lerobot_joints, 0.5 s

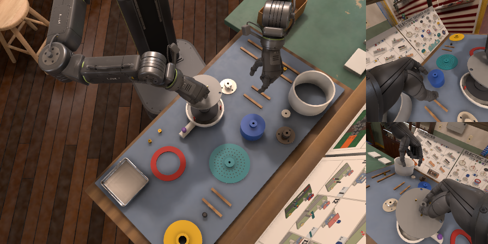R joints 82 37 -76 95 83 -57 36, 566 -33 1030, -18 33 -93, 88 48 0, 5, tips 13 25 105, 13 49 105, 6 37 55, -9 35 49, -18 34 45. L joints 103 42 -105 88 93 -44 45, 624 120 1039, -9 -36 -93, -99 17 3, 32, tips 13 -9 104, 12 -71 105, 5 -36 62, -8 -34 55, -18 -33 50. Torso joints 715. Base. Camera 983 -206 1904, -37 8 -92, 45 89 -11
{"right_j1.pos": 82.1, "right_j2.pos": 36.9, "right_j3.pos": -76.1, "right_j4.pos": 94.5, "right_j5.pos": 83.3, "right_j6.pos": -57.2, "right_j7.pos": 35.6, "right_grip.pos": 7, "right_thumb_x.pos": 13.1, "right_thumb_y.pos": 25.0, "right_thumb_z.pos": 104.6, "right_index_x.pos": 13.5, "right_index_y.pos": 48.6, "right_index_z.pos": 105.5, "right_middle_x.pos": 5.8, "right_middle_y.pos": 37.4, "right_middle_z.pos": 55.5, "right_ring_x.pos": -8.6, "right_ring_y.pos": 34.9, "right_ring_z.pos": 49.4, "right_little_x.pos": -17.8, "right_little_y.pos": 34.0, "right_little_z.pos": 45.1, "left_j1.pos": 103.2, "left_j2.pos": 41.6, "left_j3.pos": -104.6, "left_j4.pos": 87.6, "left_j5.pos": 92.7, "left_j6.pos": -44.4, "left_j7.pos": 45.3, "left_grip.pos": 40, "left_thumb_x.pos": 12.9, "left_thumb_y.pos": -8.5, "left_thumb_z.pos": 104.5, "left_index_x.pos": 12.4, "left_index_y.pos": -70.5, "left_index_z.pos": 105.3, "left_middle_x.pos": 5.3, "left_middle_y.pos": -36.4, "left_middle_z.pos": 62.2, "left_ring_x.pos": -8.3, "left_ring_y.pos": -33.9, "left_ring_z.pos": 55.4, "left_little_x.pos": -17.8, "left_little_y.pos": -32.7, "left_little_z.pos": 49.9, "t1.pos": 714.7, "forward.pos": 0.0, "left.pos": 0.0, "turn_left.pos": 0.0}

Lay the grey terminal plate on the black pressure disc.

{"right_j1.pos": 80.7, "right_j2.pos": 35.4, "right_j3.pos": -74.9, "right_j4.pos": 90.0, "right_j5.pos": 89.1, "right_j6.pos": -57.8, "right_j7.pos": 24.3, "right_grip.pos": 0, "right_thumb_x.pos": 13.7, "right_thumb_y.pos": 30.9, "right_thumb_z.pos": 103.2, "right_index_x.pos": 14.4, "right_index_y.pos": 43.4, "right_index_z.pos": 104.3, "right_middle_x.pos": 5.8, "right_middle_y.pos": 37.5, "right_middle_z.pos": 55.6, "right_ring_x.pos": -8.7, "right_ring_y.pos": 34.9, "right_ring_z.pos": 49.2, "right_little_x.pos": -17.3, "right_little_y.pos": 34.0, "right_little_z.pos": 45.3, "left_j1.pos": 103.2, "left_j2.pos": 41.6, "left_j3.pos": -104.6, "left_j4.pos": 87.6, "left_j5.pos": 92.7, "left_j6.pos": -44.4, "left_j7.pos": 45.4, "left_grip.pos": 40, "left_thumb_x.pos": 13.3, "left_thumb_y.pos": -8.5, "left_thumb_z.pos": 104.5, "left_index_x.pos": 12.4, "left_index_y.pos": -70.4, "left_index_z.pos": 105.3, "left_middle_x.pos": 5.3, "left_middle_y.pos": -36.4, "left_middle_z.pos": 61.6, "left_ring_x.pos": -8.3, "left_ring_y.pos": -33.9, "left_ring_z.pos": 55.2, "left_little_x.pos": -18.0, "left_little_y.pos": -33.1, "left_little_z.pos": 49.5, "t1.pos": 714.7, "forward.pos": 0.1, "left.pos": -0.1, "turn_left.pos": 0.0}
